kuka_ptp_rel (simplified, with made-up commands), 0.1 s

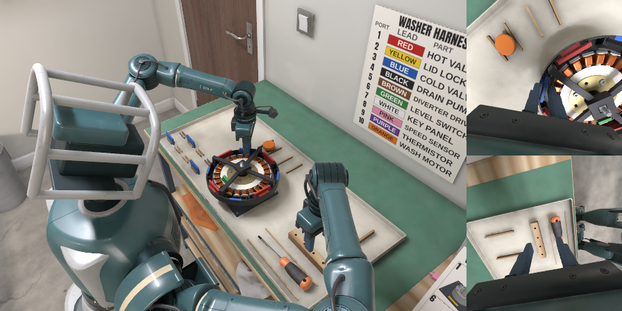R joints 128 53 -116 112 -67 86 -37, 407 -233 156, 0 1 -100, -100 -1 0, 46. L joints 117 36 -120 92 -68 77 3, 498 192 99, 0 0 -100, -70 -71 1, 18. Torso joints 334. Base. Camera 19 -561 878, 36 65 -67, 83 -55 -7

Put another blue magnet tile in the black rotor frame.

R: PTP_REL {A1 -0.02, A2 -0.05, A3 0.00, A4 -0.05, A5 0.01, A6 0.00, A7 0.00}
L: PTP_REL {A1 1.02, A2 1.73, A3 0.33, A4 2.00, A5 -0.15, A6 0.88, A7 -1.92}
L: GRIP(25.8)
